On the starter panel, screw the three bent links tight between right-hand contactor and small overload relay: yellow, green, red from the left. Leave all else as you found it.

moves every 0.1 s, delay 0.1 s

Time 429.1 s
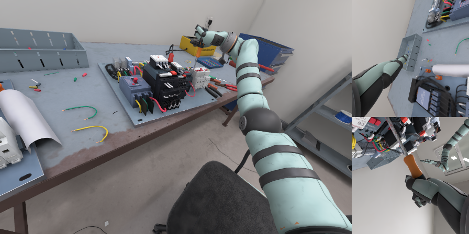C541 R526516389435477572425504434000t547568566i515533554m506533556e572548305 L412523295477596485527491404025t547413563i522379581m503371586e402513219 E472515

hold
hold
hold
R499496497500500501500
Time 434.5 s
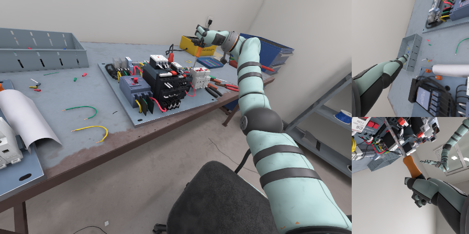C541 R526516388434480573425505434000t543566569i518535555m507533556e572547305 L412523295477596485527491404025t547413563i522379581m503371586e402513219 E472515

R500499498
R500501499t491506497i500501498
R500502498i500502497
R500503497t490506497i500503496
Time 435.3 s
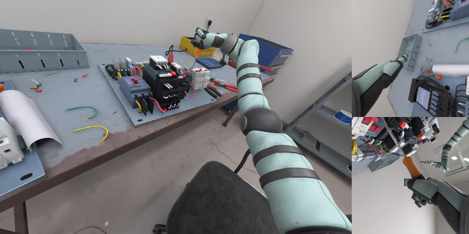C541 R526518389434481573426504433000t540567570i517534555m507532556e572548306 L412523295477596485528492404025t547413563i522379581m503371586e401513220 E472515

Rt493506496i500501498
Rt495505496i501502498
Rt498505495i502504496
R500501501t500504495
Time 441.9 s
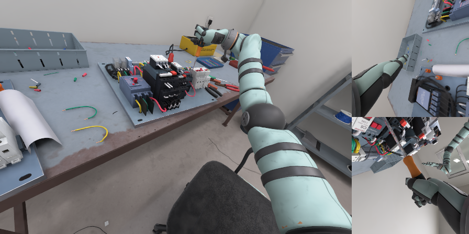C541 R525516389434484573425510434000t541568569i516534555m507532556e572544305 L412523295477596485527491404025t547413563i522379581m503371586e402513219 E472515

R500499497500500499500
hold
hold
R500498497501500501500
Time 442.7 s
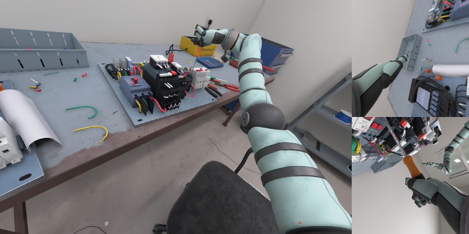C541 R526516389434483573425510434000t541568569i516534555m507532556e572544305 L412523295477596485527491404025t547413563i522379581m503371586e402513219 E472515

hold
R499500497
hold
R499501497
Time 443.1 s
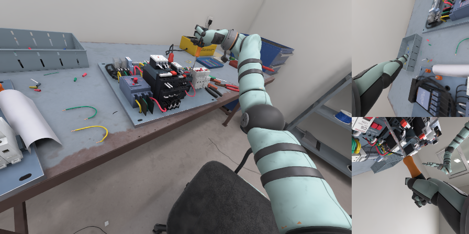C541 R525517389434483573425510434000t541567569i516534555m507532556e572545305 L412523295477596485527491404025t547413563i522379581m503371586e402513219 E472515

R499502497
R500503497
R500503497
R500502497
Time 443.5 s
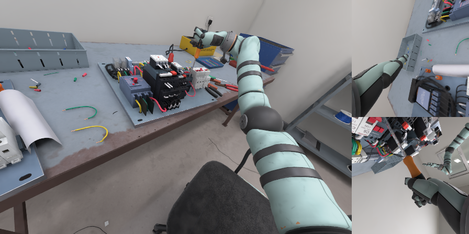C541 R525518389434483573425510434000t542567569i516534555m507532556e572547305 L412523295477596485527491404025t547413563i522379581m503371586e402513219 E472515

hold
hold
R500499499
R500496499
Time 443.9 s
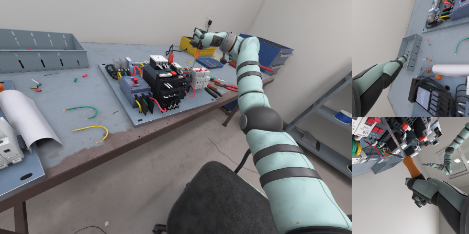C541 R525518389434483573425510434000t541568569i516534555m507532556e572546305 L412523295477596485527491404025t547413563i522379581m503371586e402513220 E472515

R500494498
R501493496
R502494495
R502496496
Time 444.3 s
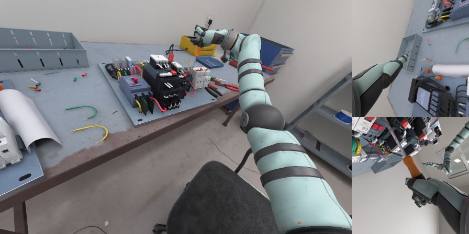C541 R526516389434483573425510434000t541568569i516534555m507532556e572545305 L412523295477596485527491404025t547413563i522379581m503371586e402513219 E472515

hold
R500498497
hold
hold
R499500497
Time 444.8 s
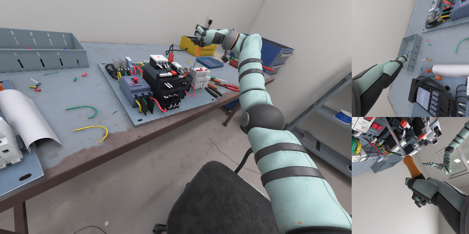C541 R526516389434483573425510434000t541568569i516534555m507532556e572545305 L412523295477596485527491404025t547413563i522379581m503371586e402513219 E472515

R499502497
R499502497
R500501497
R500500497
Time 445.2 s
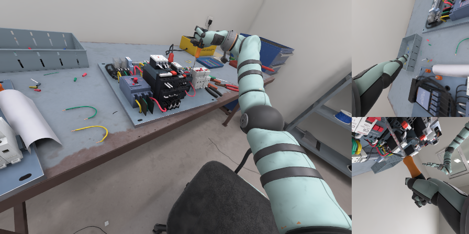C541 R526518389434483573425510434000t541568569i516534555m507532556e572546305 L412523295477596485527491404025t547413563i522379581m503371586e402513219 E472515

hold
hold
R500500497
R500502497
R500502497
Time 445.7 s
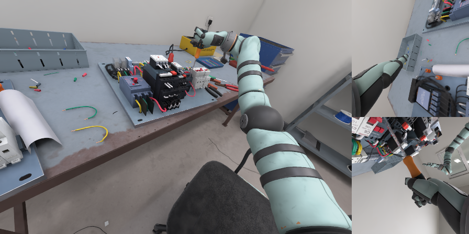C541 R526518389434483573425510434000t541567569i516534555m507532556e572546305 L412523295477596485527491404025t547413563i522379581m503371586e402513219 E472515

R500503497
hold
hold
hold
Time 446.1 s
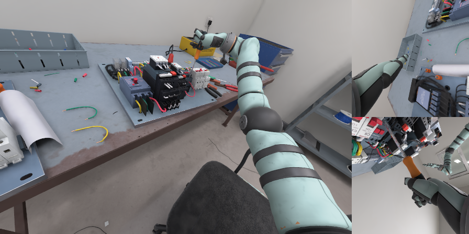C541 R526519389433483573425510434000t542567569i516534555m507532556e572547305 L412523295477596485527492404025t547413563i522379581m503371586e401513220 E472515

R500503499
R500503499
R500504499
R501506499501502501500
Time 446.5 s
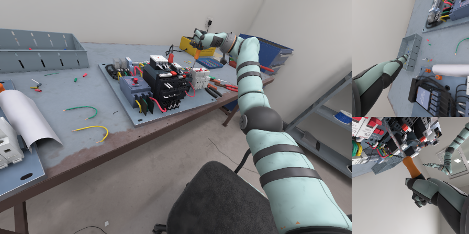C541 R526519390434483573425510434000t541568570i516534555m507532556e572547305 L412523295477596485528492404025t547413563i522379581m503371586e402513220 E472515

R504507502501512500500e515532496
R508507504500523500500e525546493
R510507503500530501500
R512507502501534501500
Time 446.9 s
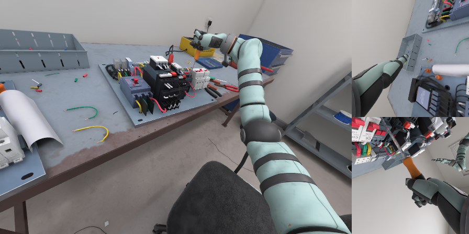C541 R529519391457485589410510458000t540568569i516535555m506533556e581560303 L412523296478596485527492404025t547413563i522379581m503371586e402514220 E472515

R512507501502536500500
R511507499503536500500e515518491
R508506498503526501500e501517496
R504505499503514501500e497513498
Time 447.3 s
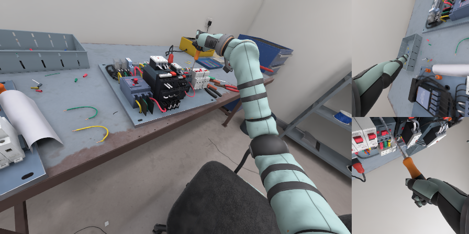C541 R534519392499484599401510501000t540568570i516535556m506533557e589566300 L412524296478596485528492404025t547413563i522379581m503371586e402514221 E472515

hold
hold
R501506500501505499500
R504507500501517499500
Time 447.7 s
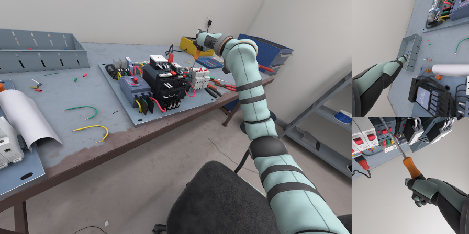C541 R535519391504483599401510505000t540567570i516535556m506533557e588566300 L412523296477596485528492404025t547413563i522379581m503371586e402513220 E472515

R508507499501530499500
R510507496501536500500e451527503
R511507494501538500500
R510506493501539499500
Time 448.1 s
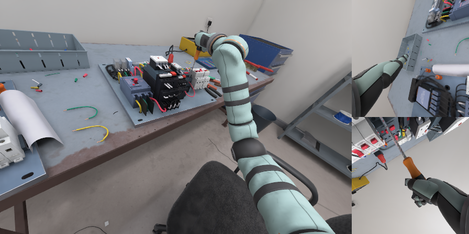C541 R540519390545484588412510547000t541567570i516536556m506534557e572574302 L412524296478596485528492404025t547413563i522379581m503371586e402514221 E472515

R508506492502537499500
R504506494502525499500
hold
hold
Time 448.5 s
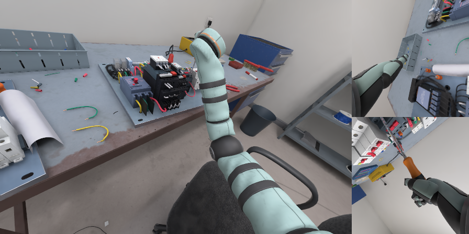C541 R543519386570484569431510572000t541567570i516536557m506534557e560574302 L412523296478596485528492404025t547413563i522379581m503371586e402513220 E472515

R501506500501504498500
hold
R500506500501506498500
R502506498500515498500
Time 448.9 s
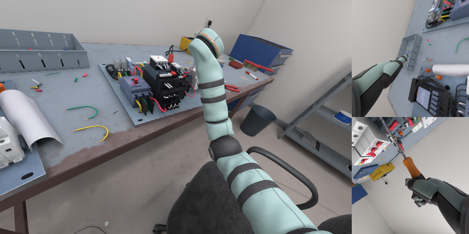C541 R544519386572484567433509574000t541568571i516536556m506534557e559574302 L412523296477596485528492404025t547413563i522379581m503371586e402513220 E472515

R504506495500526498500
R503506492500531498500
R501506491500530497500
R500506494501520497500
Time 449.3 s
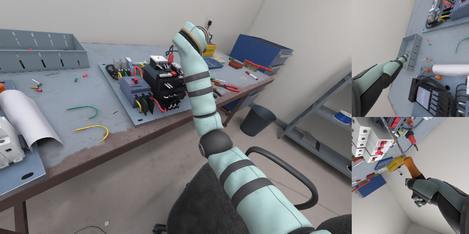C541 R546519382591484537464510593000t541568570i516536557m506534558e548569302 L412523296478596485528492404025t547413563i522379581m503371586e402513220 E472515

hold
hold
hold
R500507501
R500508501499505497500
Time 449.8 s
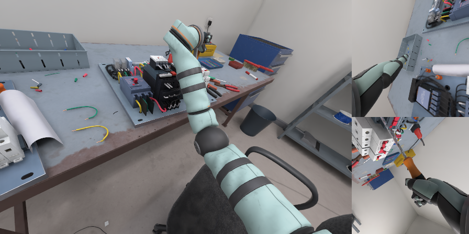C541 R546519381593484532469508595000t541567570i516536557m506534557e546568301 L412523296477596485528492404025t547413563i522379581m503371586e402513220 E472515

R501508498499513498500
R501508496499520498500
R499508497499516497500
hold
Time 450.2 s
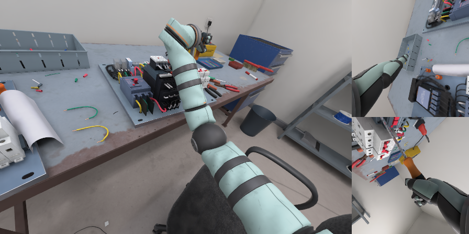C541 R546520379597485517484509598000t541567570i516536557m506534557e541563301 L412523296478596485528492404025t547413563i522379581m503371586e402514221 E472515

hold
hold
R501497502499499497500
R502488502499494497500
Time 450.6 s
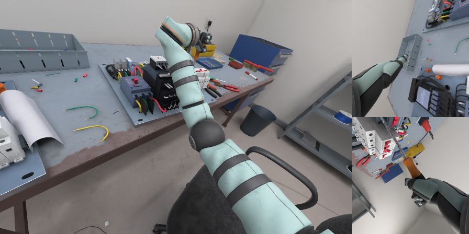C541 R546519379598485516485509598000t541567570i516536557m506534557e541563301 L412523296478596485528492404025t547413563i522379581m503371586e402514221 E472515

R504485499500485498500
R505486495500476499500
R504493495500472499500
R501498497500471499500
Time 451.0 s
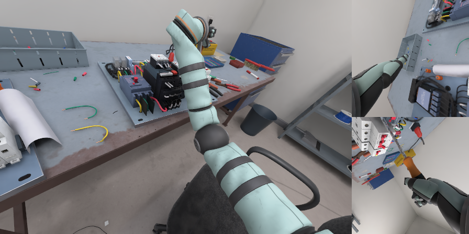C541 R547514379589483542459511591000t542567570i516535556m507533556e550570300 L413522295477596485527492404025t547413563i522379581m503371586e402512219 E472515

R498501498499470500500e531519498
R497501497499470500500
R497500496499470500500
R496500495499470500500
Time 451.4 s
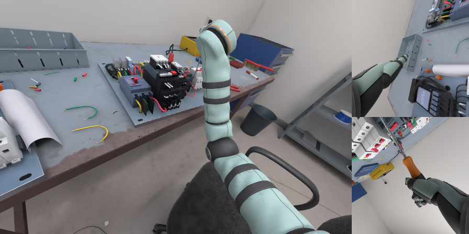C541 R545515379561483577424512563000t542568569i516535555m507533556e563576300 L412523295477596485527492404025t547413563i522379581m503371586e402513219 E472515

R494501494499470500500
R493501494499469500500
R490501496499469501500
R487502498499469501500
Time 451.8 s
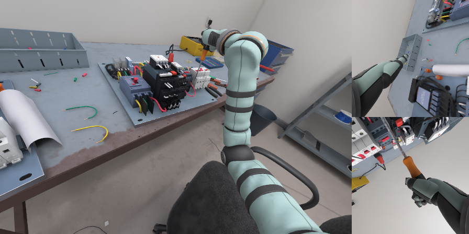C541 R540515377521484596403512523000t541568569i516535555m507533556e577577298 L412523295477596485527492404025t547413563i522379581m503371586e402513219 E472515

R485503498498469500500e518493499
R485503498498469500500e508491501
R484502497499469500500e500490503
R483502495499469501500e493488506
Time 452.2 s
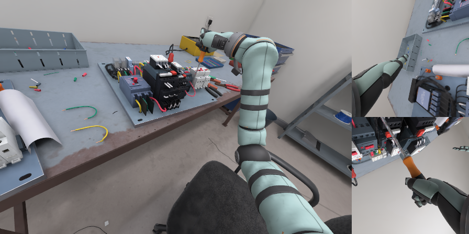C541 R531517376476485596403512478000t542567569i516535555m507533556e583573299 L412523295477596485527492404025t547413563i522379581m503371586e402513219 E472515

R483502493498469500500e487485508
R484501492499470500500
R484501491499470500500
R485502490499470500500
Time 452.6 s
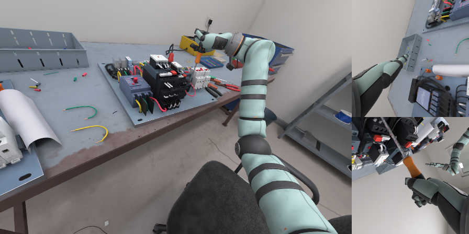C541 R523518373436486576423511437000t542567569i516535555m507533556e577565302 L412523295477596485527491404025t547413563i522379581m503371586e402513219 E472515

R487504492499476501500
R490506496499485500500
R494504498500492499500
R498500498
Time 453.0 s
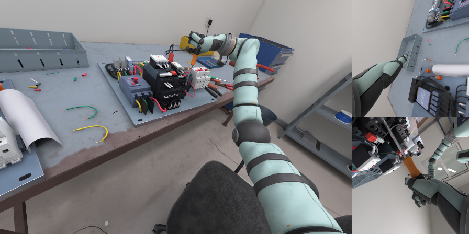C541 R518521370416487553446510417000t542567569i516535555m507533556e572557304 L412523295477596485527491404025t547413563i522379581m503371586e402513219 E472515

hold
hold
hold
hold
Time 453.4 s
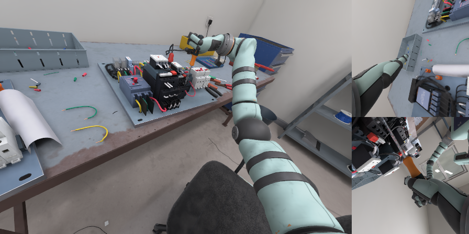C541 R517521370415487552447511416000t542567569i516535555m507533556e572557304 L412523295477596485527491404025t547413563i522379581m503371586e402513219 E472515

hold
R500499499
hold
hold
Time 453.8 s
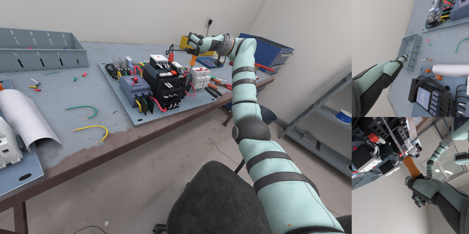C541 R517521370415487552447511416000t542568569i516535555m507533556e571556304 L412523295477596485527491404025t547413563i522379581m503371586e402513219 E472515

hold
R500499498
R499500498
hold
R500499498
R500499498
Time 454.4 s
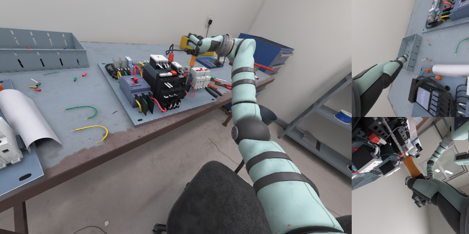C541 R517521370415487552447511416000t542567569i516535555m507533556e571557304 L412523295477596485527491404025t547413563i522379581m503371586e402513219 E472515

hold
hold
R500500498
R500502498
R500503498
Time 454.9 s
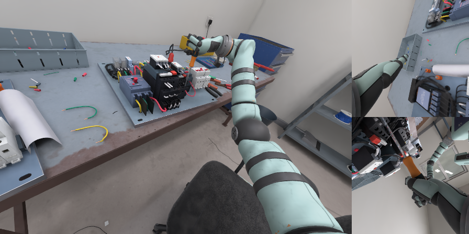C541 R517522370416487552447511416000t542567569i516535555m507533556e572558304 L412523295477596485527491404025t547413563i522379581m503371586e402513219 E472515

R500503498
R500503499
hold
hold
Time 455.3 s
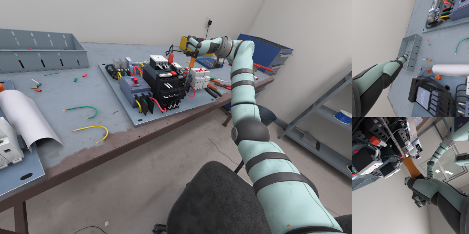C541 R517523370415487552447511416000t542567569i516535555m507533556e571558305 L412523295477596485527491404025t547413563i522379581m503371586e402513220 E472515

hold
R501501500
R501499500
R501498499
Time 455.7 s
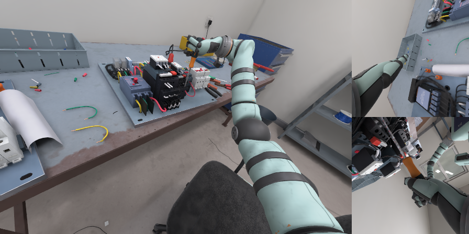C541 R517522371415488552447511416000t543566569i516535555m507533556e571557305 L412523295477596485527491404025t547413563i522379581m503371586e402513220 E472515

R502497498
R502498498
R501499498
R500501498500500501500
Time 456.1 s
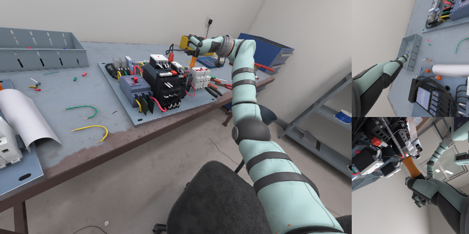C541 R518522370415487552447511416000t542568569i516535555m507533556e572557304 L412523295477596485527491404025t547413563i522379581m503371586e402513219 E472515

R500502498
hold
R500502499
hold
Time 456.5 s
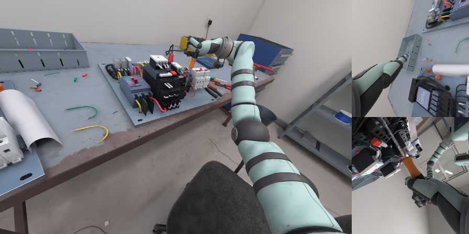C541 R517523371415487552447511416000t542567569i516535555m507533556e572558304 L412523295477596485527492404025t547413563i522379581m503371586e402513220 E472515

hold
R500504499
R501506500500503501500
R504506504500515501500
R508507507500528500500
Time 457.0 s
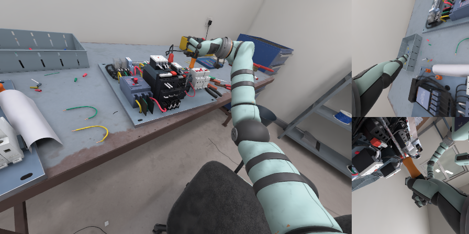C541 R517523371418487555444511418000t541567569i516535555m506533556e573562304 L412523295477596485528492404025t547413563i522379581m503371586e402513220 E472515

R512507508500535501500
R513507507501536502500
R514506505501537502500
R513506503502535502500e508527488
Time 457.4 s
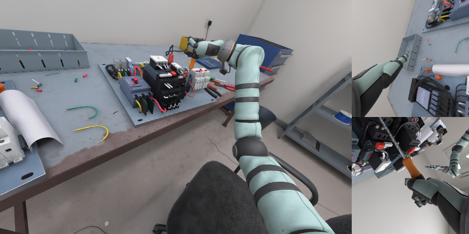C541 R523524375452489587412511453000t541567570i516535556m506533557e582575299 L412523296478596485528492404025t547413563i522379581m503371586e402514221 E472515

R508505501503522502500
R503505500502510501500
hold
hold
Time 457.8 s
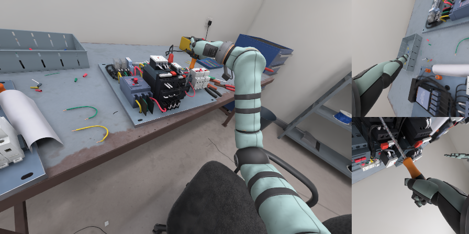C541 R526523376475488596404510476000t542567570i516536556m506534557e583578298 L412524296478596485528491404025t547413563i522379581m503371586e402514220 E472515

R505506500502515500500
R509507500502527500500e486519495
R510507499502531500500e474522495
R510507499502532500500e466520496
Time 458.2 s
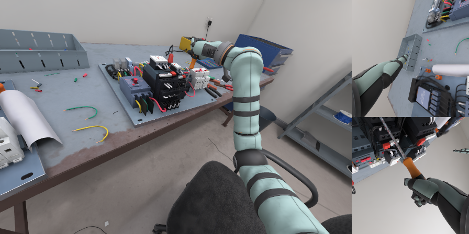C541 R529524376496487599401511498000t542566571i516536557m506534557e578582298 L412523296477596485528492404025t547413563i522379581m503371586e401514221 E472515

R510506497502533500500
R510506496502533500500
R509506495502534500500
R508506494502532499500
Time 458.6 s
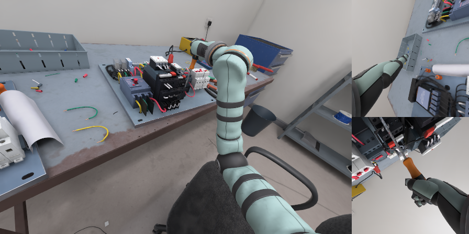C541 R535524375538488592409510539000t541568571i516536557m506534558e563585297 L412524296478596485528492404025t547413563i522379581m503371586e402514221 E472515

R505505495502521499500
hold
R500505500502505498500
hold
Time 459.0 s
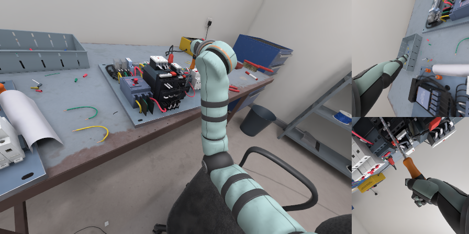C541 R538524372557488581419509558000t541567571i516536557m506534558e558585296 L412524296477596485528492404025t547413563i522379581m503371586e402514220 E472515

hold
R500498500
R501491501501502498500
R505483500501495499500
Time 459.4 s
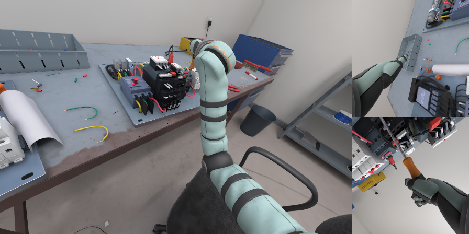C541 R538523372557487581420510559000t542567570i516536556m506534557e557584297 L412523296477596485527491404025t547413563i522379581m503371586e402513220 E472515

R510479497501487500500
R515482497501480500500
R517489499500476500500
R518493500500475500500e537497499
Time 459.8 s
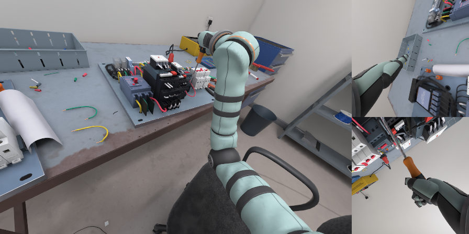C541 R542516372538486592409510539000t542567569i516535556m507533556e568580298 L412523295477596485528492404025t547413563i522379581m503371586e402513219 E472515

R517493500500476500500e533496498
R511494499500485500500
hold
R500499499500499500500
